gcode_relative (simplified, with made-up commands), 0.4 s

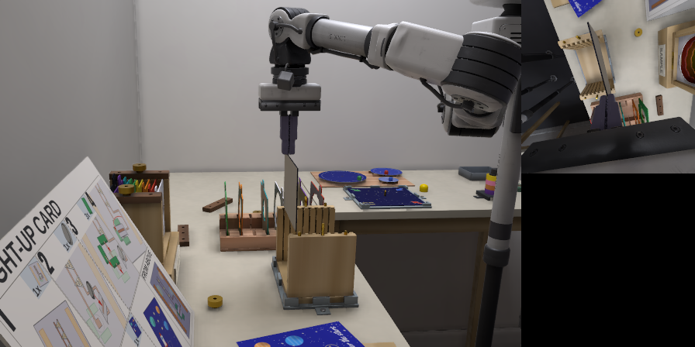R 592 143 267, 0 -1 -100, 96 28 0, 1. Base. Camera 455 1110 454, 19 -95 -24, -98 -19 1

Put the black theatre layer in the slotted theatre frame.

G91 G1 X0.2 Y0.3 Z-33.8 A0.0 B0.0 C0.0 S0.0
